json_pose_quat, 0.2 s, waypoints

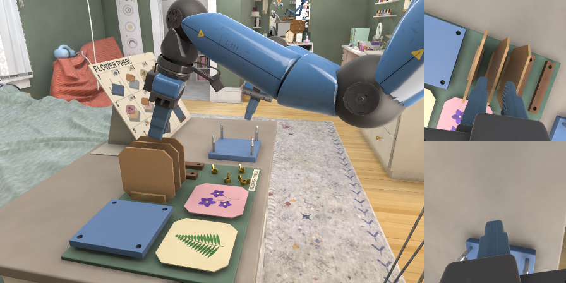R 531 -387 81, 34 -12 -93, -93 -19 -31, 0. L 660 27 159, 35 -2 -94, 16 -98 8, 22. Base. Camera 393 585 362, 24 -90 -36, -97 -25 -2
{"right": {"position": [0.531, -0.387, 0.081], "rotation": [0.063, -0.751, 0.634, -0.171], "gripper": 0.000}, "left": {"position": [0.660, 0.027, 0.159], "rotation": [0.025, 0.981, 0.084, 0.175], "gripper": 0.022}, "base": [0.000, 0.000, 0.000]}

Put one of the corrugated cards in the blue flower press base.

{"right": {"position": [0.531, -0.387, 0.080], "rotation": [0.063, -0.750, 0.637, -0.167]}, "left": {"position": [0.666, -0.012, 0.161], "rotation": [0.000, 0.985, 0.001, 0.174]}}
